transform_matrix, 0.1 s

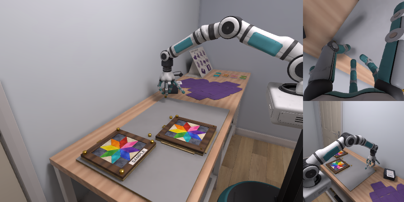R 739 -136 82, -1 0 -100, 29 96 0, 37, tips 0 -26 147, 112 -37 130, 15 22 146, -16 21 147, -113 -37 129. Base. Camera 296 937 520, 43 -81 -40, -89 -46 -3
matrix: -0.956 0.293 -0.005 0.739 0.293 0.956 0.003 -0.136 0.006 0.002 -1.000 0.082; gripper: 0.037; thumb: 0.000 -0.026 0.147; index: 0.112 -0.037 0.130; middle: 0.015 0.022 0.146; ring: -0.016 0.021 0.147; little: -0.113 -0.037 0.129
base: 0.000 0.000 0.000

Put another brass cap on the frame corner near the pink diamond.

matrix: -0.944 0.329 0.002 0.764 0.329 0.944 -0.001 -0.180 -0.002 0.000 -1.000 0.074; thumb: 0.000 -0.027 0.146; index: 0.112 -0.036 0.130; ring: -0.016 0.021 0.146; little: -0.113 -0.036 0.129
